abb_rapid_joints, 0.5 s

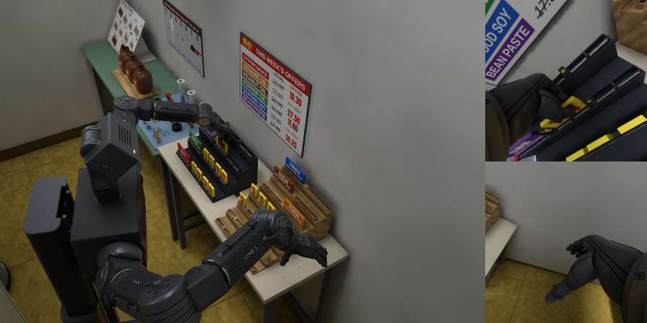R joints -29 134 41 109 97 -56 54, 528 -226 406, 0 0 -100, 100 0 0, 81, tips 13 -10 103, 18 89 104, 3 90 105, -11 90 102, -24 88 86. L joints 113 94 -125 96 70 -49 31, 444 558 158, -8 -2 -100, -93 -36 8, 0, tips 13 -30 104, 14 -48 106, 5 -37 58, -8 -35 52, -18 -33 47. Torso joints 742. Base. Camera 251 -849 1344, 14 73 -67, 98 -19 0
T_ROB_R: MoveAbsJ [-28.8,133.8,41.1,109.2,97.4,-56.0,53.5], vmax, fine, tool0;
T_ROB_R: g_MoveTo 80.6;
T_ROB_R: Set_thumb [12.5,-10.3,103.3];
T_ROB_R: Set_index [17.7,89.0,104.3];
T_ROB_R: Set_middle [3.3,89.6,105.3];
T_ROB_R: Set_ring [-10.5,89.9,102.2];
T_ROB_R: Set_little [-23.7,87.8,85.8];
T_ROB_L: MoveAbsJ [112.6,94.5,-124.9,95.7,69.8,-49.1,31.2], vmax, fine, tool0;
T_ROB_L: g_MoveTo 0.0;
T_ROB_L: Set_thumb [12.9,-30.2,104.5];
T_ROB_L: Set_index [13.7,-47.7,105.7];
T_ROB_L: Set_middle [5.5,-36.8,58.4];
T_ROB_L: Set_ring [-8.2,-34.6,52.3];
T_ROB_L: Set_little [-18.3,-33.0,47.2];
Set_torso [741.6];
Set_base [0.0,0.0,0.0];

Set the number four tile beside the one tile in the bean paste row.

T_ROB_L: MoveAbsJ [112.4,94.4,-125.0,95.7,69.7,-48.8,31.3], vmax, fine, tool0;
T_ROB_L: g_MoveTo 1.6;
T_ROB_L: Set_thumb [12.6,-28.0,104.9];
T_ROB_L: Set_index [13.3,-48.6,105.7];
T_ROB_L: Set_middle [5.4,-36.6,58.8];
T_ROB_L: Set_ring [-8.2,-34.7,52.2];
T_ROB_L: Set_little [-17.9,-33.0,48.0];
Set_base [-0.1,0.1,0.0];
